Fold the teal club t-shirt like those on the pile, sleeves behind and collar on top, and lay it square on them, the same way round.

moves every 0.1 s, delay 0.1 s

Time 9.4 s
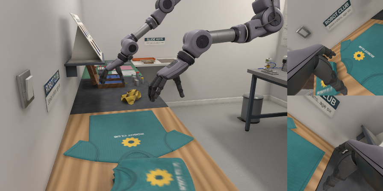C518 R454580556500600500402500481096t515488623i526605624m505606625r484606622l460602603e528476596 L519564447500600500598500520096t515512623i526395624m505394625r484394622l460398603e617501480

hold
B498504500
B494515500
B489529500
B485543500
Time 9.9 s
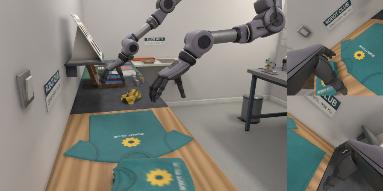C518 R456580554500600500402500481096t515488623i526605624m505606625r484606622l460602603e529476594 L521564444500600500598500520096t515512623i526395624m505394625r484394622l460398603e618501478

B482551500
B480555500
B479554501
B481549501
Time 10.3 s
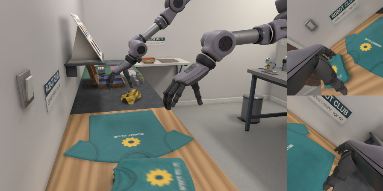C518 R468580533500600500402500481096t515488623i526605624m505606625r484606622l460602603e540476576 L533564424500600500598500520096t515512623i526395624m505394625r484394622l460398603e629501460

B486537500
B492523500
hold
hold
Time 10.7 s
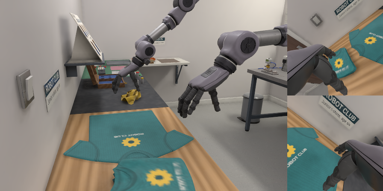C518 R476580520500600500402500481096t515488623i526605624m505606625r484606622l460602603e550476560 L541564411500600500598500520096t515512623i526395624m505394625r484394622l460398603e639501444

hold
hold
hold
hold
